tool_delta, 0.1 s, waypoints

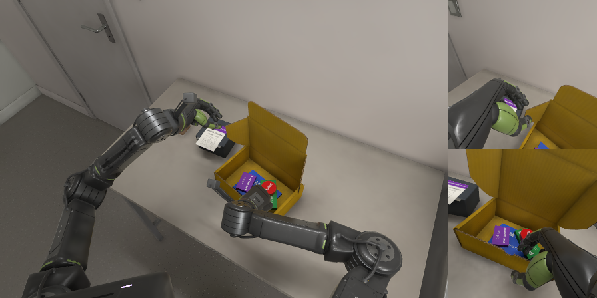R 2 805 390, -20 95 23, 74 0 67, 40, tips 15 19 124, 24 74 126, 6 74 126, -10 40 66, -22 39 59. L -76 611 555, 66 74 10, 14 1 -99, 18, tips 15 -31 124, 24 -63 125, 6 -64 125, -10 -40 66, -22 -39 60. Base. Camera 874, -7 80 60, 100 9 0

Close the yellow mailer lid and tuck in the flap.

R504501484500500499499t500500500i500500500m499500500r500500500l500500501 L500500500500500500499t500501500i500500500m500501500r499500500l500500500 B500500500
